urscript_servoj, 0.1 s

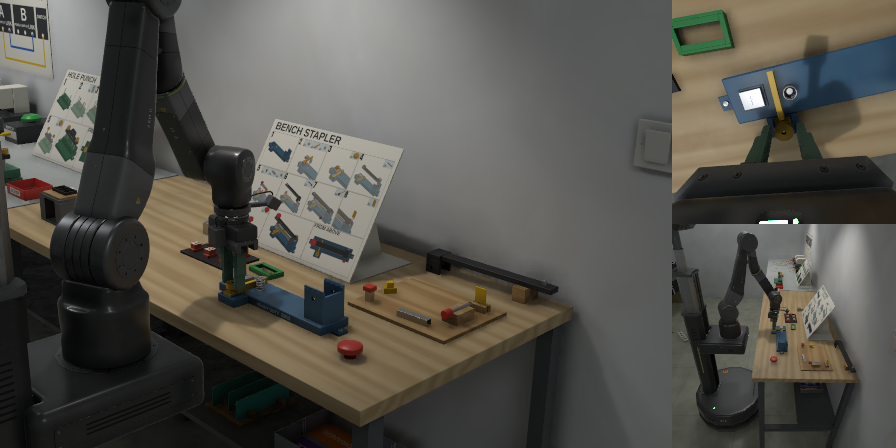R joints -22 27 120 0 33 -151, 365 50 47, 0 0 -100, -14 -99 0, 35. Torso joints 413. Base. Camera -596 -1212 668, 67 68 -30, 72 -70 2
servoj([-0.3756, 0.4640, 2.1011, 0.0007, 0.5782, -2.6295])
rq_move(173)
set_torso([0.413])
set_base([0.000, 0.000, 0.0000])

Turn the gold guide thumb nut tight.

servoj([-0.3749, 0.4645, 2.1021, 0.0005, 0.5772, -2.6301])
rq_move(208)
